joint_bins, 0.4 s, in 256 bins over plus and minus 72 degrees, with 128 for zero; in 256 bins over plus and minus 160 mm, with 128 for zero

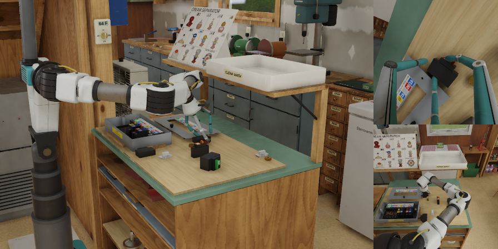R joints 85 46 -84 93 -115 70 45, 683 -170 911, 47 4 -88, -88 -7 -47, 55, tips 0 -30 198, 33 15 200, -32 15 200. Torso joints 342. Base. Camera -300 -1802 1558, 46 84 -30, 88 -48 -1

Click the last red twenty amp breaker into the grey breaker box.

129 128 128 128 129 129 128 63 128 128 128 124 128 127 132 128 128 128 128 128 128
